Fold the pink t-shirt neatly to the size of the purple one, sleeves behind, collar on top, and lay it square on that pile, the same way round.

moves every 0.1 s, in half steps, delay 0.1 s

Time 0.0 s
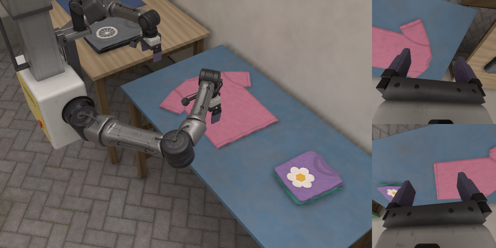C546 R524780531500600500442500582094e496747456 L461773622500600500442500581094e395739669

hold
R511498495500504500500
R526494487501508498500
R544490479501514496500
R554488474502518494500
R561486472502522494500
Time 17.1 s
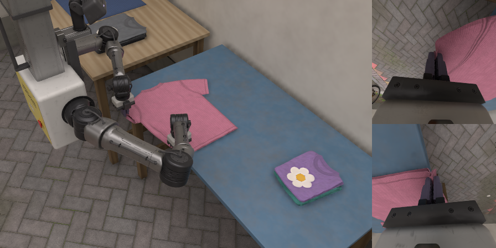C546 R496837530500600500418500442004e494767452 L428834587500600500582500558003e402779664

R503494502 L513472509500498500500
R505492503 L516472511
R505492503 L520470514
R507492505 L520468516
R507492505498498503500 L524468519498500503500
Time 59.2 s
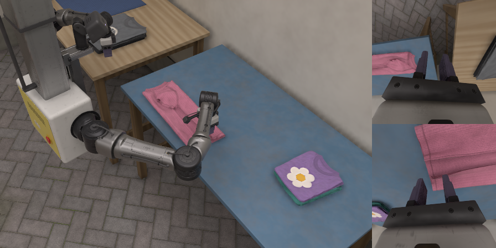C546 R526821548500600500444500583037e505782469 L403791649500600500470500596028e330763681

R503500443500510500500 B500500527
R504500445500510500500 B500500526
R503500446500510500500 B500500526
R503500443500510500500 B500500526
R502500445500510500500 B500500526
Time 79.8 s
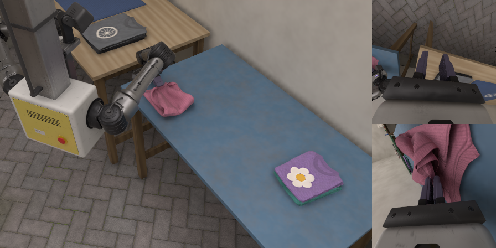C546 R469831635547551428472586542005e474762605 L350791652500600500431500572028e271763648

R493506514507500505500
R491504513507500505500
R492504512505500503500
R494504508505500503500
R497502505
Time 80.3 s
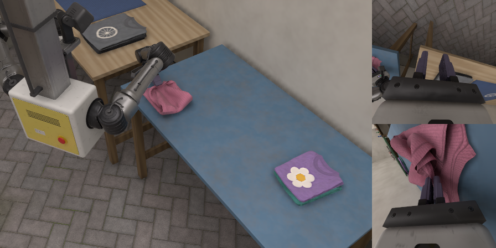C546 R467832638545556431469583547005e473762606 L350791652500600500431500572028e271763648

R499500502
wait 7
R500500500500500500525
hold
hold
hold
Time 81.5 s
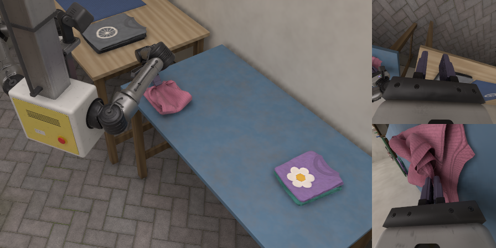C546 R467832638545557432468582548008e473762606 L350791652500600500431500572028e271763648

hold
hold
hold
hold
hold
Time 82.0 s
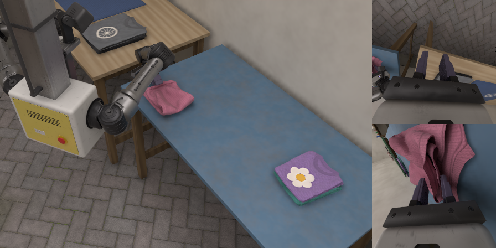C546 R467832638545557432468582548030e473762606 L350791652500600500431500572028e271763648

hold
R499500502
R494500508503500502500
R491498513508500506500
R489496516510500507500
R489494516510500507500
R487494515508500506500
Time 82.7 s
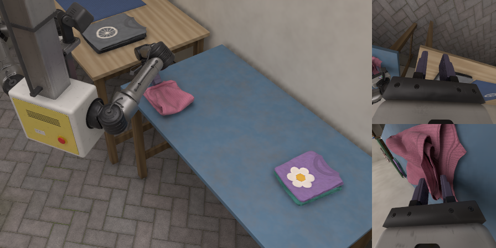C546 R465832641543562435466578552030e473762606 L350791652500600500431500572028e271763648

R487492515510500507500
R487492518512500508500e497486498
R487490518515500510500
R486488520516500511500
R487484518516500511500
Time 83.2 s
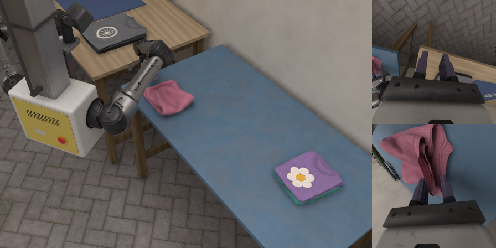C546 R461830645538572442460569560030e473760606 L350791652500600500431500572028e271763648

R490482515516500511500
R492480512516500511500
R495478507518500513500
R495474504520500514500
R496470499521500515500
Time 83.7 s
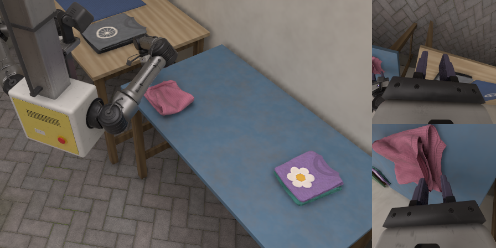C546 R459824649530584454454554570030e476755602 L350791652500600500431500572028e271763648

R494464498523500513500
R495460497520500514500
R495458497520500514500e528470463
R496454492521500515500e528468459
R496456492520500514500
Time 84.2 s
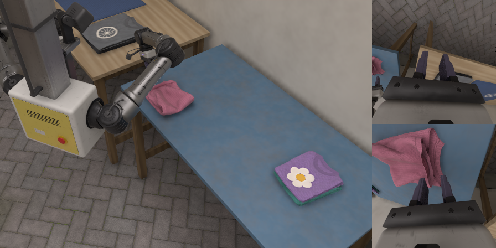C546 R458815648519594472448534578030e484748593 L350791652500600500431500572028e271763648

R497472493512500508500
hold
hold
hold
hold
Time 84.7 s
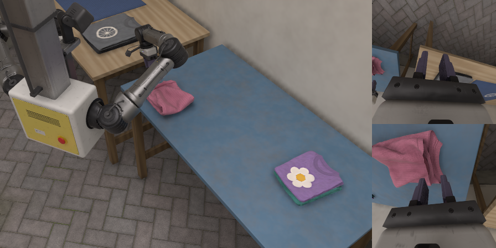C546 R457810647514597479447526581030e488744587 L350791652500600500431500572028e271763648

hold
hold
R502500501
hold
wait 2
R512496469503500502492
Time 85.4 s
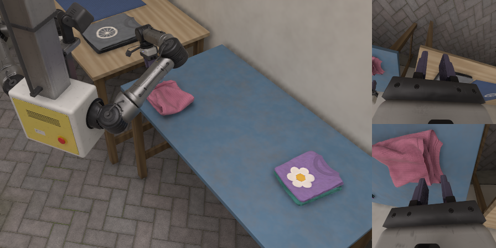C546 R457810647515597478447526580030e488745587 L350791652500600500431500572028e271763648

R522492437507500505500
R530492418510500507500
R530494421510500507500
R527496429507500507500e551496423
R522498433507500507500e544500426
